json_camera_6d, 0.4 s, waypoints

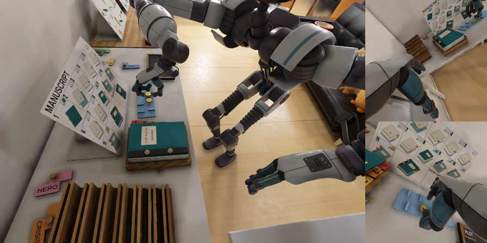R -161 -123 820, -9 64 76, -100 -3 -9, 19, tips 24 31 134, 25 86 135, 9 54 93. L 260 171 482, -9 63 77, 99 -4 14, 119, tips 22 14 152, 30 -130 154, 6 -130 154. Base. Camera 614, 8 -63 -77
{"right": {"position": [-0.161, -0.123, 0.820], "rotation": [0.041, 0.767, -0.641, -0.995, -0.026, -0.094], "gripper": 0.019, "thumb": [0.024, 0.031, 0.134], "index": [0.025, 0.086, 0.135], "middle": [0.009, 0.054, 0.093]}, "left": {"position": [0.260, 0.171, 0.482], "rotation": [-0.122, -0.772, 0.623, 0.989, -0.040, 0.144], "gripper": 0.119, "thumb": [0.022, 0.014, 0.152], "index": [0.030, -0.130, 0.154], "middle": [0.006, -0.130, 0.154]}, "base": [0.000, 0.000, 0.000]}

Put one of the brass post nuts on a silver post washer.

{"right": {"position": [-0.164, -0.121, 0.831], "rotation": [0.014, 0.771, -0.636, -0.996, -0.044, -0.075], "gripper": 0.019, "thumb": [0.024, 0.031, 0.134], "index": [0.025, 0.086, 0.135], "middle": [0.009, 0.054, 0.093]}, "left": {"position": [0.260, 0.171, 0.482], "rotation": [-0.123, -0.771, 0.624, 0.989, -0.042, 0.144], "gripper": 0.119, "thumb": [0.022, 0.014, 0.152], "index": [0.030, -0.130, 0.154], "middle": [0.006, -0.130, 0.154]}, "base": [0.000, 0.000, 0.000]}
